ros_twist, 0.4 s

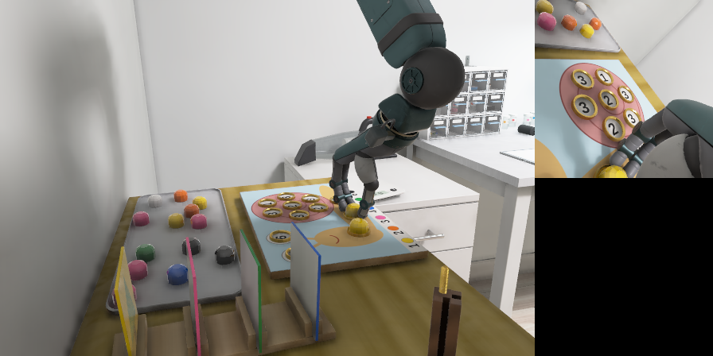R 234 -216 834, 1 -1 -100, 58 -81 2, 22, tips 15 27 124, 21 64 125, 4 63 125. Camera 323 413 1085, 7 -95 -30, -100 -7 -4

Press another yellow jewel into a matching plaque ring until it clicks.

twist: {linear: {x: 0.017, y: -0.031, z: 0.050}, angular: {x: 0.00, y: 0.00, z: -0.02}}
gripper: {position: 0.043}
thumb: {thumb_x: 0.000, thumb_y: -0.020, thumb_z: 0.000}
index: {index_x: 0.000, index_y: 0.026, index_z: 0.000}
middle: {middle_x: 0.000, middle_y: 0.029, middle_z: 0.000}
